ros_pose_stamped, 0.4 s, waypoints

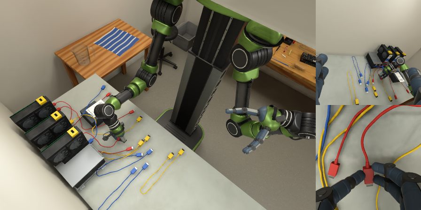R 565 -105 911, -2 -1 -100, 0 -100 1, 10, tips 0 -13 143, 12 14 146, -12 14 146. L 368 352 1346, 81 -50 -29, -40 -85 34, 126, tips 0 75 145, 12 -74 147, -12 -74 147. Base. Camera 810 293 1934, -46 -31 -83, -64 76 7
right_pose: {position: {x: 0.5653, y: -0.1053, z: 0.9114}, orientation: {x: 1.000, y: 0.000, z: -0.009, w: 0.005}}
right_gripper: {position: 0.0101}
right_thumb: {thumb_x: 0.0000, thumb_y: -0.0134, thumb_z: 0.1432}
right_index: {index_x: 0.0115, index_y: 0.0139, index_z: 0.1460}
right_middle: {middle_x: -0.0115, middle_y: 0.0137, middle_z: 0.1464}
left_pose: {position: {x: 0.3679, y: 0.3519, z: 1.3456}, orientation: {x: 0.801, y: -0.076, z: 0.532, w: 0.263}}
left_gripper: {position: 0.1261}
left_thumb: {thumb_x: 0.0000, thumb_y: 0.0752, thumb_z: 0.1454}
left_index: {index_x: 0.0115, index_y: -0.0741, index_z: 0.1465}
left_middle: {middle_x: -0.0115, middle_y: -0.0741, middle_z: 0.1465}
base: {forward: 0.0000, left: 0.0000, turn_left: 0.000}

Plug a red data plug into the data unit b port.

right_pose: {position: {x: 0.5683, y: -0.1552, z: 0.9514}, orientation: {x: 0.946, y: 0.177, z: 0.248, w: 0.106}}
right_gripper: {position: 0.0000}
right_thumb: {thumb_x: 0.0000, thumb_y: 0.0147, thumb_z: 0.1272}
right_index: {index_x: 0.0115, index_y: -0.0132, index_z: 0.1327}
right_middle: {middle_x: -0.0115, middle_y: -0.0142, middle_z: 0.1314}
left_pose: {position: {x: 0.3673, y: 0.3516, z: 1.3458}, orientation: {x: 0.802, y: -0.075, z: 0.532, w: 0.262}}
base: {forward: 0.0004, left: -0.0001, turn_left: 0.000}
